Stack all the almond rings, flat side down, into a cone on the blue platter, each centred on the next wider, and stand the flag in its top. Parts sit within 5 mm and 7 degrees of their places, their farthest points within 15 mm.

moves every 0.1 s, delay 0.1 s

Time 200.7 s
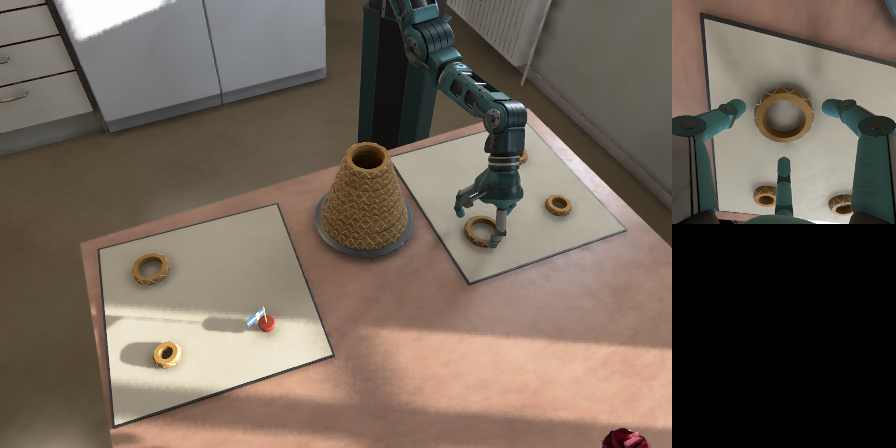C550 R582724440500600500493500600099t500442652i550529653m450529653e549661515

R500510500
hold
hold
hold
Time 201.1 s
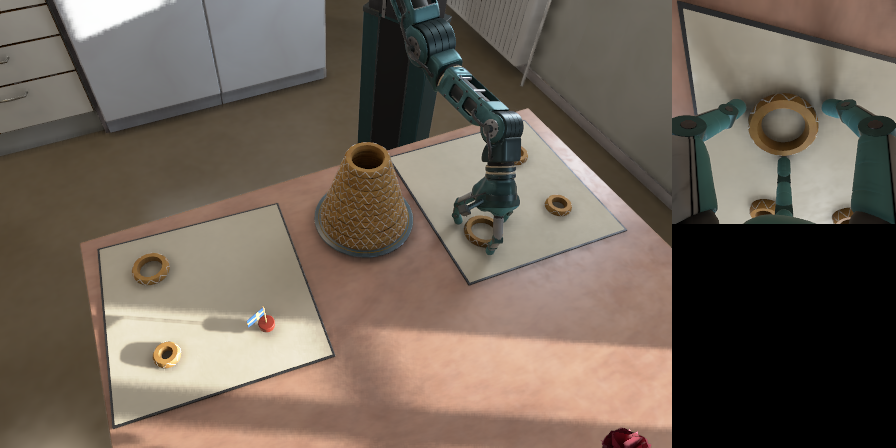C550 R582730440500600500493500600099t500442652i550529653m450529653e550661515

R500500500t500506500i496498500m504498500
hold
Ri496498500m504498500
Rt500504500i496498500m504498500
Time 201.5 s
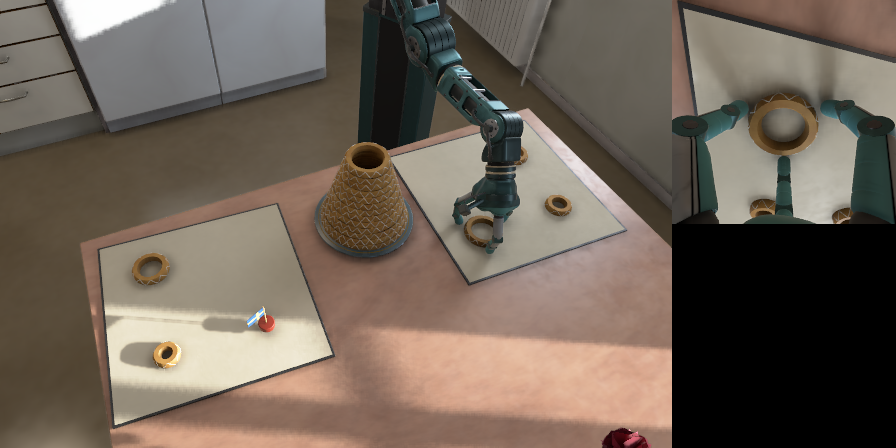C550 R583729440500600500493500600093t500446652i548528653m452528653e550660515

Rt500504500i496498500m504498500
Rt500504500i496498500m504498500
Rt500505500i496498500m504498500
Rt500505500i496498500m504498500
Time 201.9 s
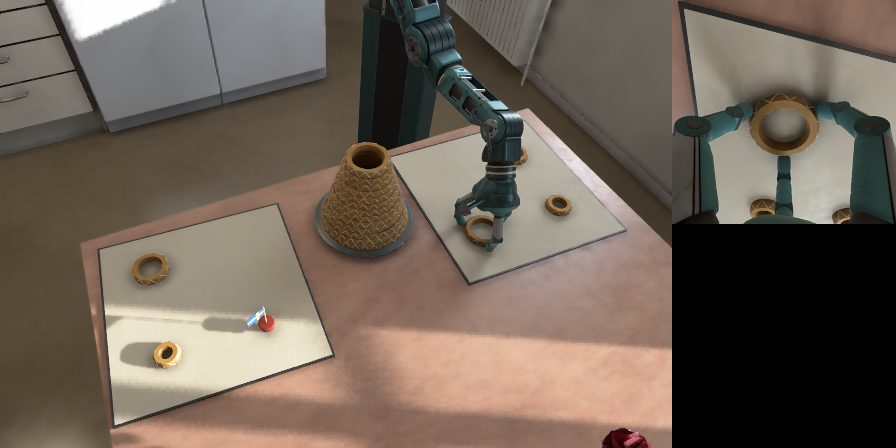C550 R583729440500600500493500600084t500451652i544525653m456525653e550660515

Rt500499500i499500500m501500500
Rt500503499i495497499m505497499
Rt500507499i490494499m510494499
Rt500512498i486492497m514492497
Ri487492498
Rm512493498
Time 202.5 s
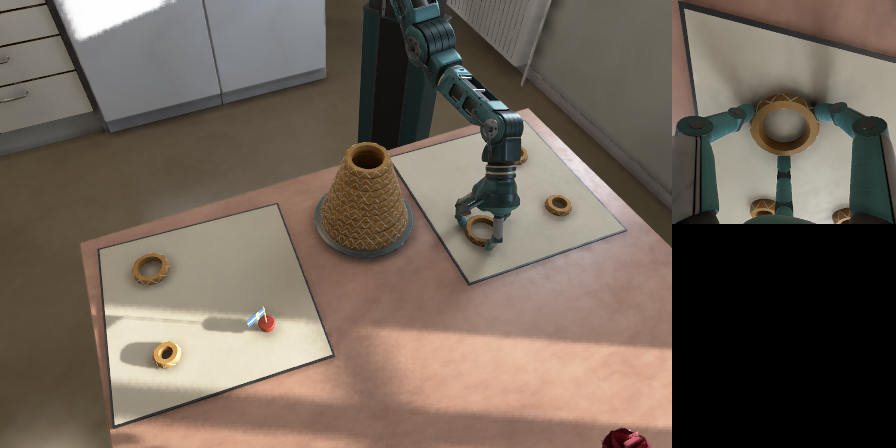C550 R583729440500600500493500600078t500453652i541524652m459524652e550660515

hold
hold
R500496500
R499490500
R493477501500501500500
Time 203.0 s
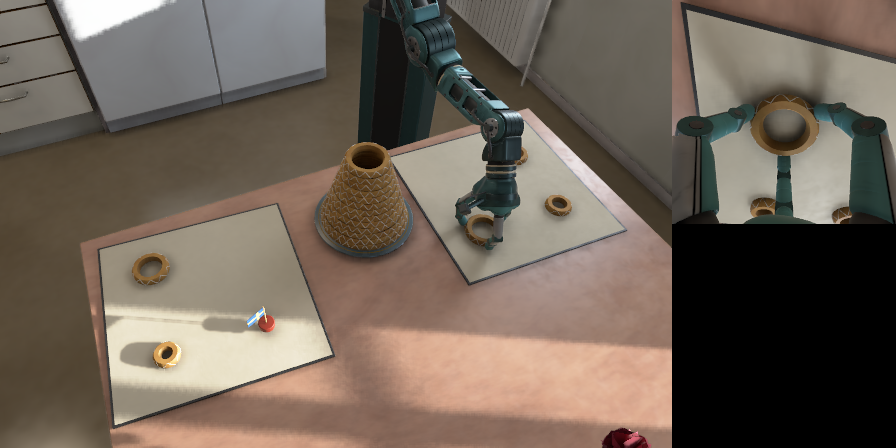C550 R583728440500600500493500600077t500453652i541524652m459524652e550661515

R485465502500503500500
R475458504500505500500
R468456506500507500500
R464456506501508500500
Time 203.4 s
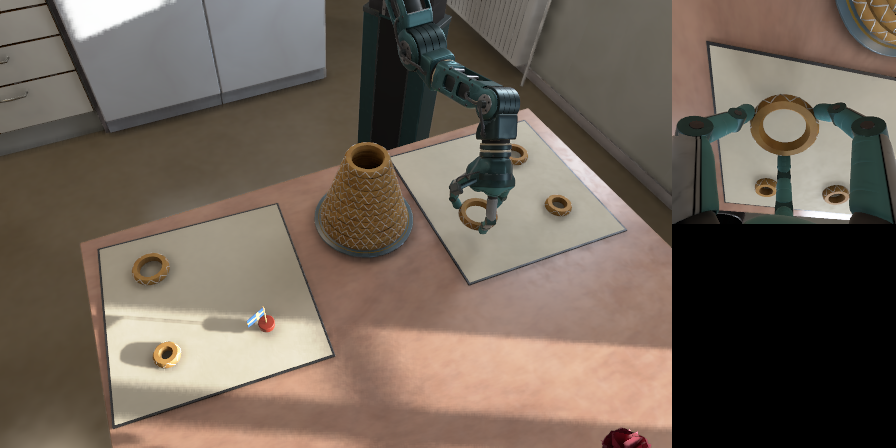C550 R575713441500600499498501600077t500453652i541524652m459524652e546665517

R462456505501508500500
R462456505501508501500
R462457506501508501500
R461457505501509501500
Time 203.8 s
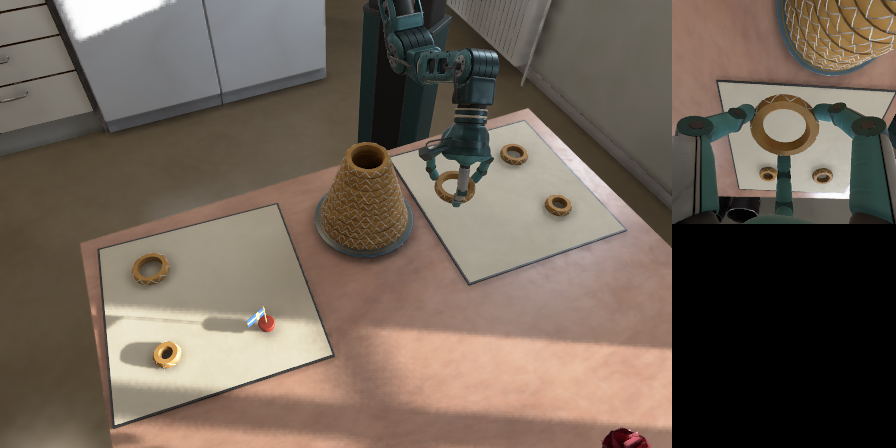C550 R559695443500600499510500599077t500453652i541524652m459524652e540667517

R460457505500509500500
R458461505500510500500
R454467506501511501500
R449476507501513501500
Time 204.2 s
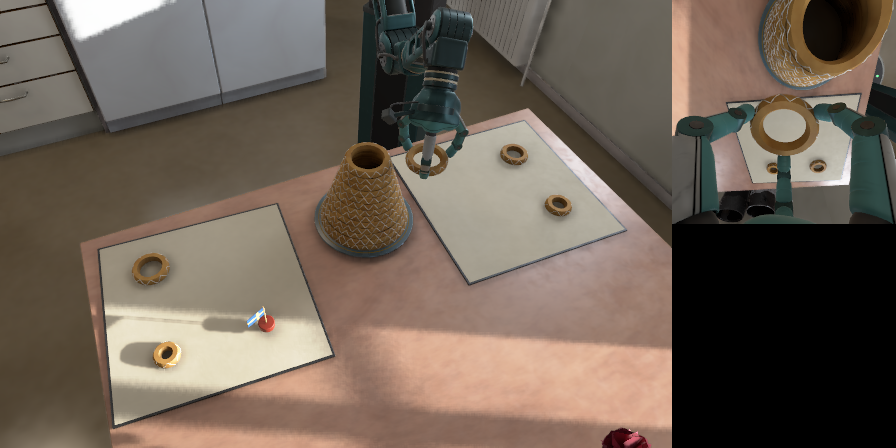C550 R542678446501600499524501597077t500453652i541524652m459524652e534664512

R447485507501513500500
R450495507501512500500
R458501506500511501500i489492498m511492498
R472503504500508501500i489492498m511492498
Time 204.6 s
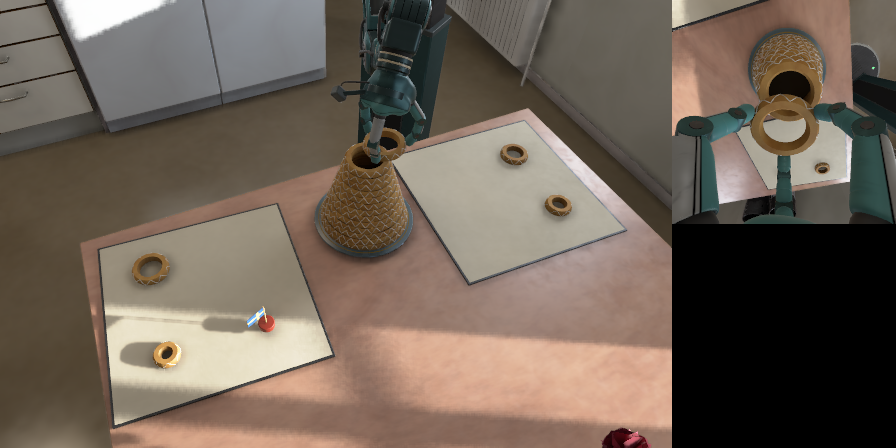C550 R520673448501600500541500591077t500453652i541524652m459524652e525663509

R486503502i489492498m511492498
R496502501500501500500i489492498m511492498
R500500500i489492498m511492498
Ri489492498m511492498
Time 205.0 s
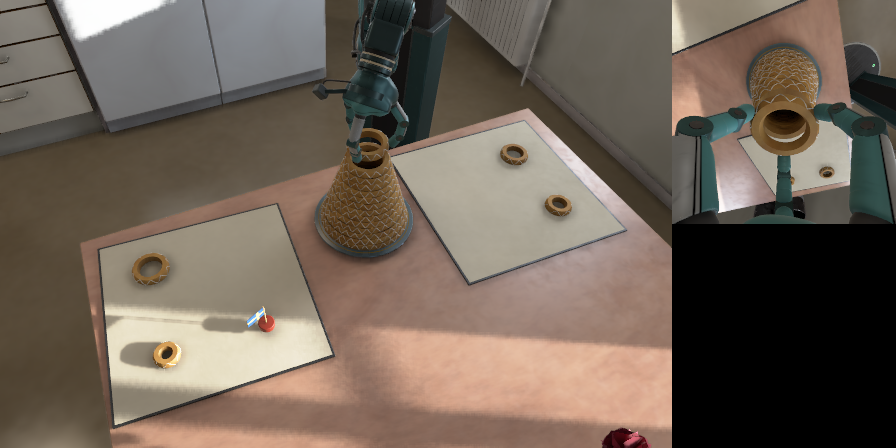C550 R515674449500600500546500589077t500453652i541524652m459524652e521664510

Ri489492498m511492498
R500501500i489492498m511492498
R501504500i489492498m511492498
R502508500i489492498m511492498
R502513499i489492498m511492498
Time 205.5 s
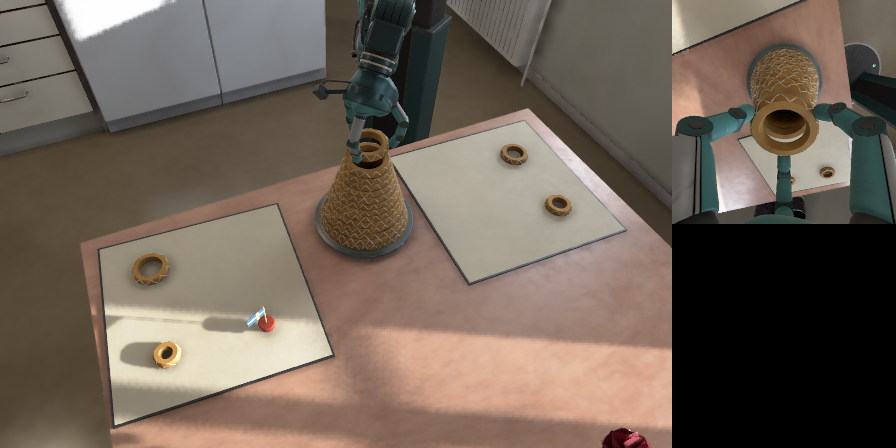C550 R515674449500600499546500589077t500453652i541524652m459524652e521665510

R501516499i489492498m511491498
R500513500i489492498m511491498
R499507500i489492498m511491498
Ri489492498m511491498
